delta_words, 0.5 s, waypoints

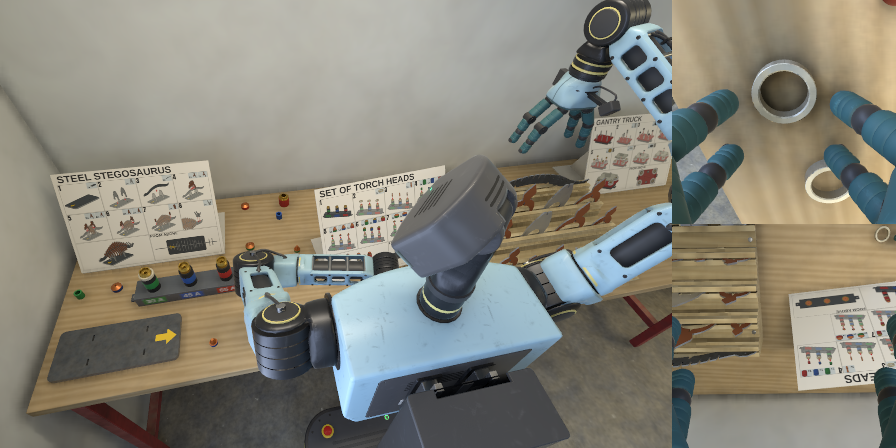R 455 391 615, 0 100 0, -98 0 -21, 112, tips 19 -66 131, 19 66 131, -19 66 131, -19 -66 131. L 149 898 477, 0 100 -1, 4 1 100, 50, tips 19 33 131, 19 -33 131, -19 -33 131, -19 34 131. Base. Camera 922, 3 74 68, 100 -5 0

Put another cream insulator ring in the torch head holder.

R right 0 tipaway 0 L down 10 tipaway 0 close 13t500490500i500510500m500510500r500490500 B500500500
